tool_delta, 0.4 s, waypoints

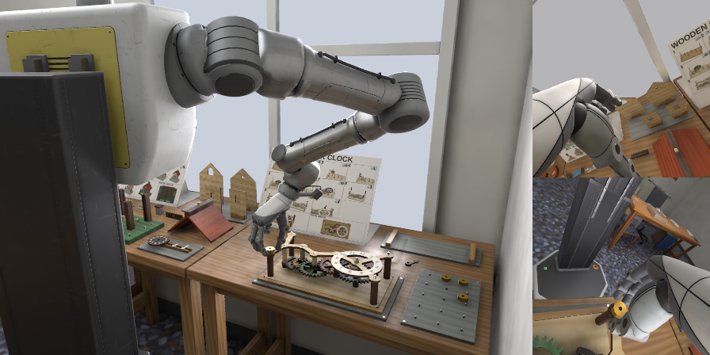R 3 511 1027, 0 100 1, -91 1 -42, 29, tips 15 28 134, 26 73 135, 7 73 135, -11 44 71. L -285 237 1386, 0 100 0, -33 0 -94, 104, tips 9 10 133, 25 -112 135, 6 -113 135, -11 -113 131. Base. Camera 607, -1 29 96, 100 2 0

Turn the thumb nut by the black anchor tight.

R498502499499501390501t500501500i500500500m500501500r500500500 L500500500500500500500 B500500500
